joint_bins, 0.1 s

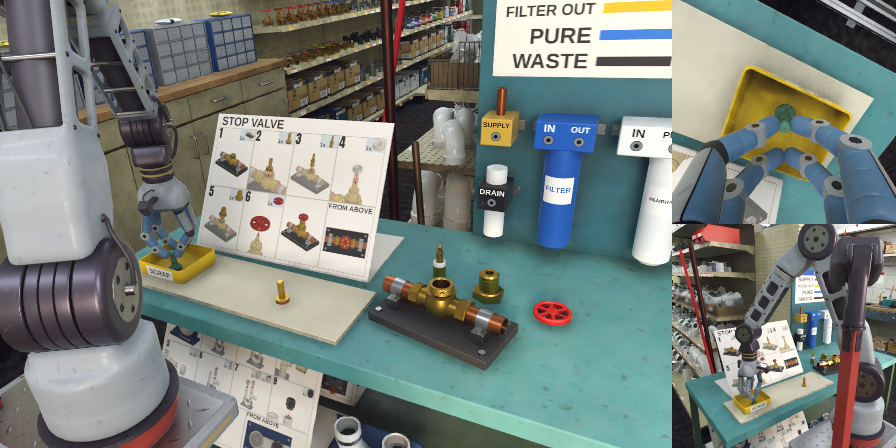R joints -32 17 130 0 33 -83, 647 210 53, 0 0 -100, -43 90 0, 9, tips 19 -11 145, 18 14 145, -18 6 147, -18 -7 147. Torso joints 322. Camera 20 -535 514, 78 46 -43, 47 -88 -7

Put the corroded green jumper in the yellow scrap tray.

128 128 128 128 128 128 19 128 127 128 128 129 128 128 128 128 128 128 128 128
